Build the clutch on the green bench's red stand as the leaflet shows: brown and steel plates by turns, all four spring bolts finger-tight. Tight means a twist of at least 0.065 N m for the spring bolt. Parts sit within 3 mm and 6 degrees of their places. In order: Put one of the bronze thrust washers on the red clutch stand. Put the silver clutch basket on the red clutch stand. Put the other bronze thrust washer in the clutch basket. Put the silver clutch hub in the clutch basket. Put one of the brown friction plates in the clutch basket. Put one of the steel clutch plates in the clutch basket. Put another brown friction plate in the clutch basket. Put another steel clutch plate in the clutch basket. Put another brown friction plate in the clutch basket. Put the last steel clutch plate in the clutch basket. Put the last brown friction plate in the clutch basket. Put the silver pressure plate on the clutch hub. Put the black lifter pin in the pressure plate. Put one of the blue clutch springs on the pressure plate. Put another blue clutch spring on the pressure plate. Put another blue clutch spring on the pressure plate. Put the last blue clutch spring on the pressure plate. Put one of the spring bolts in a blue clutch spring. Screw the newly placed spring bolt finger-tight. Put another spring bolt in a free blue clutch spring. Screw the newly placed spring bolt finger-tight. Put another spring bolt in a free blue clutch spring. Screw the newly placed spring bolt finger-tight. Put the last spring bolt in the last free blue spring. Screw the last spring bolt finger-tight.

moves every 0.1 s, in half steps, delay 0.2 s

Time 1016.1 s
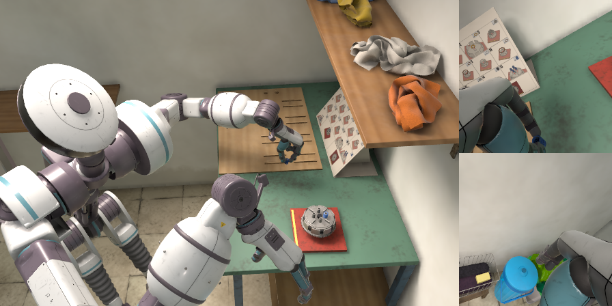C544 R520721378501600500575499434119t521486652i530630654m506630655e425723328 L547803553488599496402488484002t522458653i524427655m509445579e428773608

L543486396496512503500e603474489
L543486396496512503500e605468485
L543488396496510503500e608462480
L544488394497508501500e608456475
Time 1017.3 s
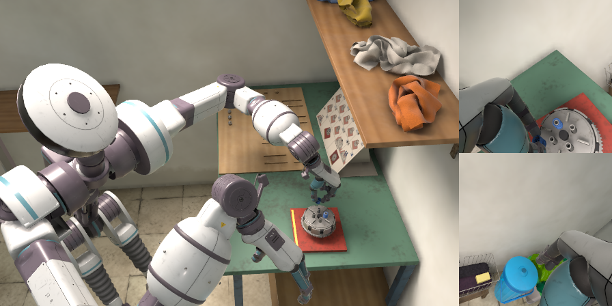C544 R520721378501600500575499434119t521486652i530630654m506630655e425723328 L570799497483598497402483500002t522458653i524427655m509445579e488746597

L503512495
hold
hold
hold
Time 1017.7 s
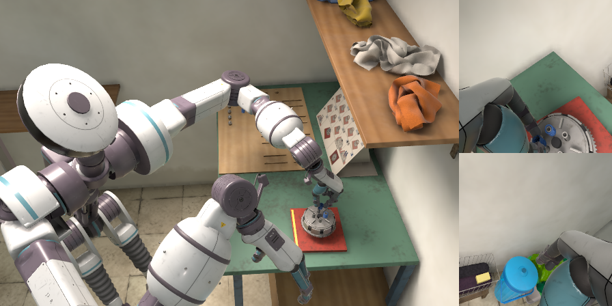C544 R520721378501600500575499434119t521486652i530630654m506630655e425723328 L572801494483598496401483500002t522458653i524427655m509445579e493741595

hold
hold
L500502500
L500506500503502499500
L497508501
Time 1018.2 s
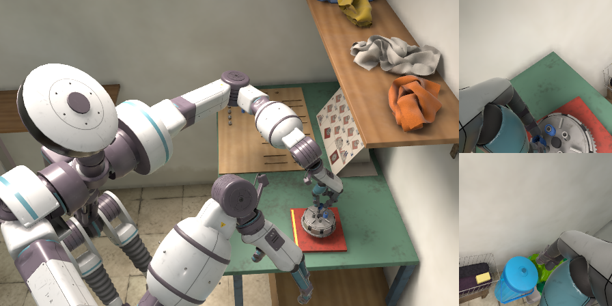C544 R520721378501600500575499434119t521486652i530630654m506630655e425723328 L571801494483598496401483500002t522458653i524427655m509445579e493741595

L496504500
L494502499e499496502
L496502500501500498500
L493504501501500494500
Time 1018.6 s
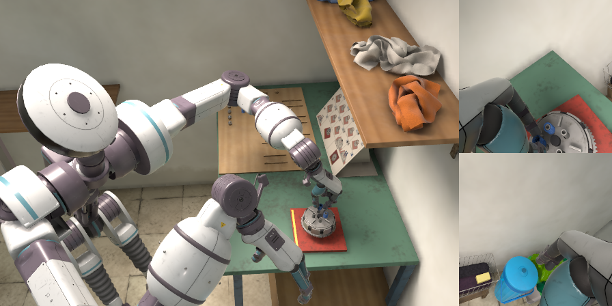C544 R520721378501600500575499434119t521486652i530630654m506630655e425723328 L571802494483599497401483501002t522458653i524427655m509445579e493741595

L493504501499500484500
L491508500500500478500
L490512502501500473500
L491512500500498475500
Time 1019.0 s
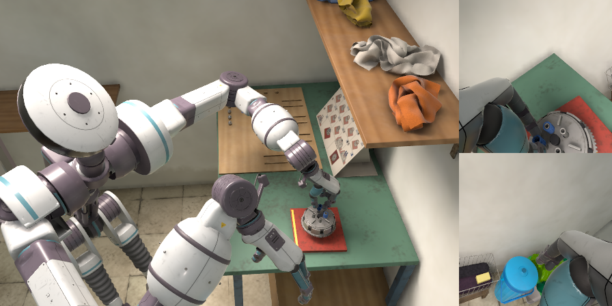C544 R520721378501600500575499434119t521486652i530630654m506630655e425723328 L570803494491600497400491501002t522458653i524427655m509445579e491743596

L496510500
L500508500500500496500
hold
hold
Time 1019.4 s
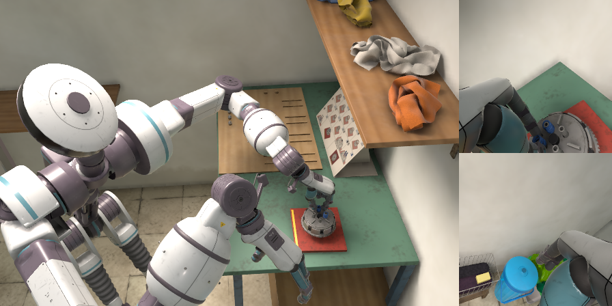C544 R520721378501600500575499434119t521486652i530630654m506630655e425723328 L569805494504600497400504500002t522458653i524427655m509445579e485749598

hold
Lt502493498i501509497
Lt500497499i500504499
Lt499500500i500499500
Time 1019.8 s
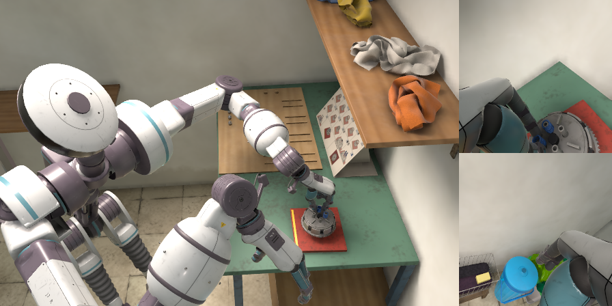C544 R520721378501600500575499434119t521486652i530630654m506630655e425723328 L569806494504600498400504500002t522458653i524427655m509445579e485749598

Lt499500500
Li500499500
Lt501501500i500499500
Lt501502500i500498500
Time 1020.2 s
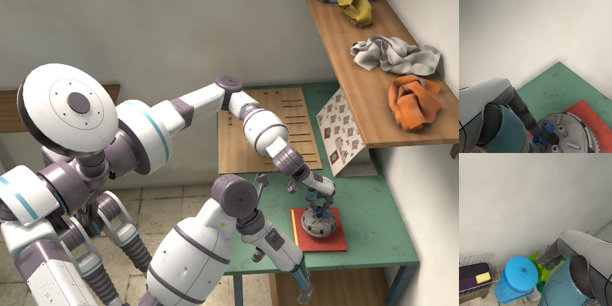C544 R520721378501600500575499434119t521486652i530630654m506630655e425723328 L570806494504600498400504500004t521460654i524425655m509445579e485749598

Lt500506499i499494499m500500502
Lm500501506
Lt499503500m500501505
Lm500501509
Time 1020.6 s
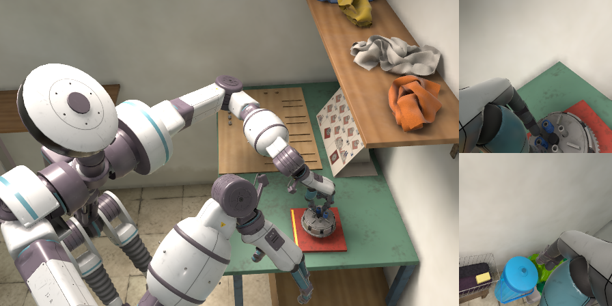C544 R520721378501600500575499434119t521486652i530630654m506630655e425723328 L569806494504600498400504500009t522463653i524422655m509445580e485749598

hold
L500498500m500500506
L500492500
L500486500m500499503
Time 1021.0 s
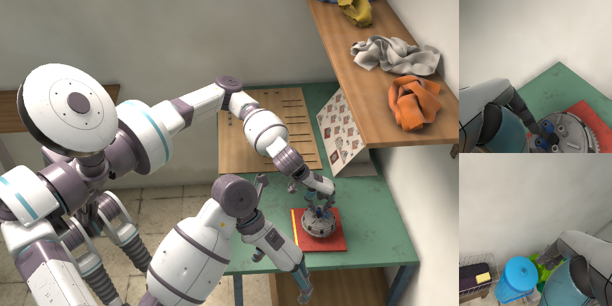C544 R520721378501600500575499434119t521486652i530630654m506630655e425723328 L569806494504600498400504500012t521465653i523419655m509446590e485749598

L500478500
L500468500
L500460504
L500456513e490502506
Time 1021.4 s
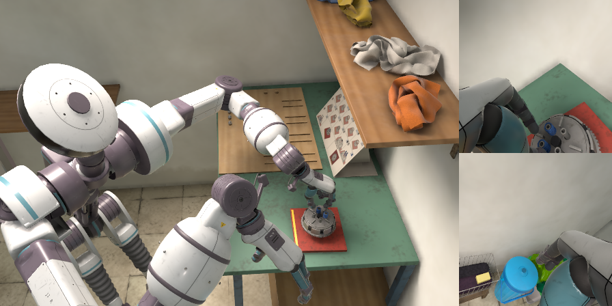C544 R520721378501600500575499434119t521486652i530630654m506630655e425723328 L569802494504600497400504500012t521465653i523419655m509445593e485749598

L500466513
hold
hold
hold
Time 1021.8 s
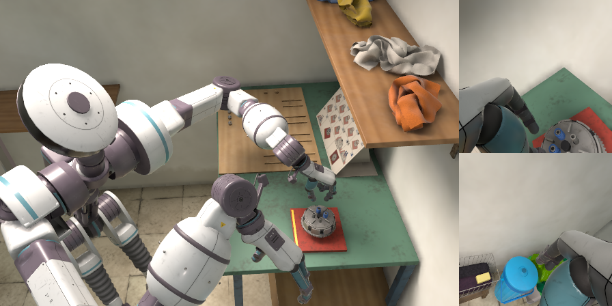C544 R520721378501600500575499434119t521486652i530630654m506630655e425723328 L569795496504600497400504500012t521465653i523419655m509445593e484750599

hold
hold
L496500512t500501500i499499500
L491502525
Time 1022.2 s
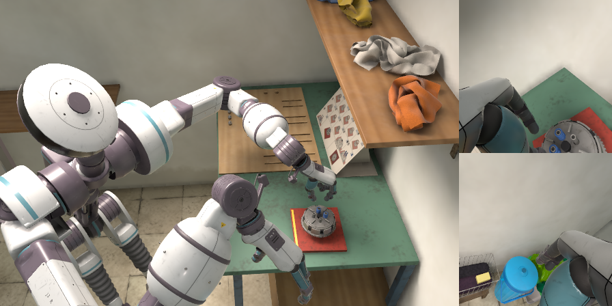C544 R520721378501600500575499434119t521486652i530630654m506630655e425723328 L569795496504600498400504500012t521465653i523419655m509445593e484749599

L483508545500498500500i500499500
L476510559
L467512580500496500500e409550527
L464512594500494500500
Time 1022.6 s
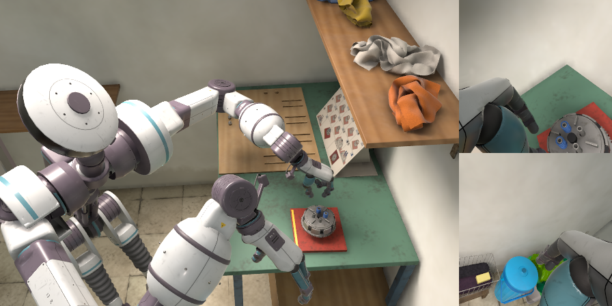C544 R520721378501600500575499434119t521486652i530630654m506630655e425723328 L567796502504600498400504500014t521466654i523418655m509445593e478754601

L461514604500492500500
L460516606502490501500
L459516605501490503500e390526519
L459516605501490503500e394516517
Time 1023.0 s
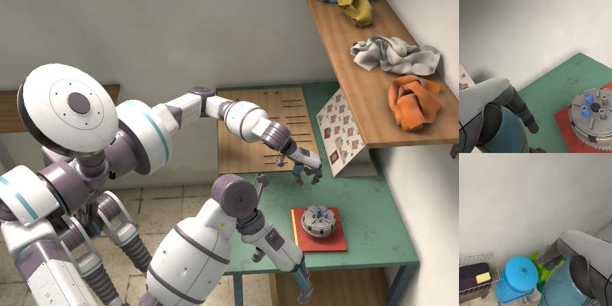C544 R520721378501600500575499434119t521486652i530630654m506630655e425723328 L560798521505600497400505495014t521466654i523418655m509445593e457765606

L460516606502490501500e394512512
L460516606502488501500e400512506
L459514605502488501500e403506503
L459516605501488503500e407504501
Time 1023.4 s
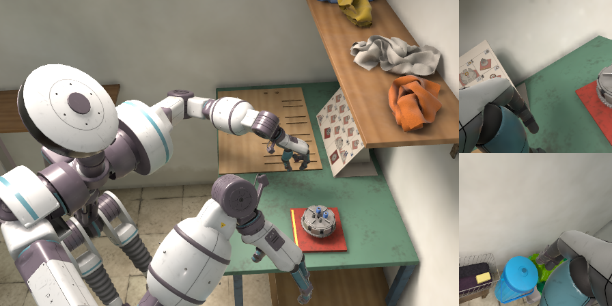C544 R520721378501600500575499434119t521486652i530630654m506630655e425724328 L552801543504600498401504488014t521466654i523418655m509445593e435770609

L460514606502488501500e411500498
L460516606502488501500e416496497
L459516605502488501500e420494494
L459514605502486501500e425494492
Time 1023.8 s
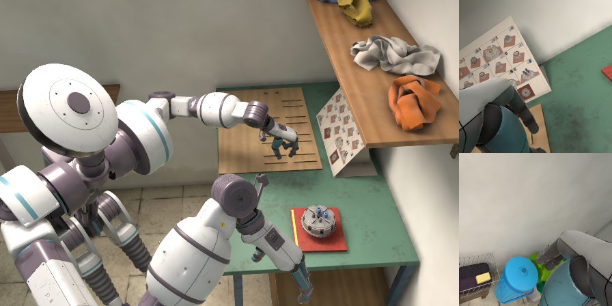C544 R520721378501600500575499434119t521486652i530630654m506630655e425723328 L544804564503600498402503480014t521466654i523418655m509445593e415771609

L459514605499486502500
L460516606499488502500
L460514606502488501500
L460516606502488501500
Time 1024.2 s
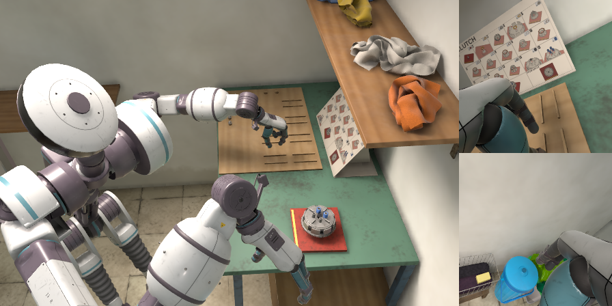C544 R520721378501600500575499434119t521486652i530630654m506630655e425724328 L535807586502600498404502471014t521466654i523418655m509445593e399770608

L459514605502488501500
L459514603502488501500
L459514605502488501500
L460516606502488501500
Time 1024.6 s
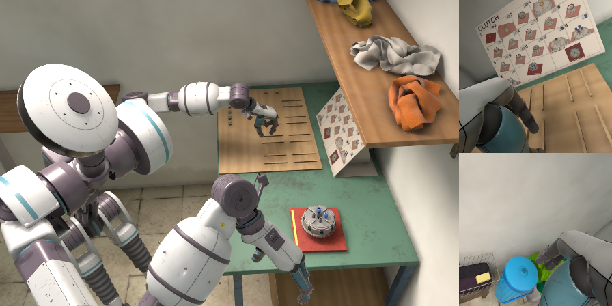C544 R520721378501600500575499434119t521486652i530630654m506630655e425723328 L527810607502600499407501464014t521466654i523418655m509445593e388768606

L460516606502488501500
L461516604500488500500e474484498
L459514605500490500500
L459514605502490501500
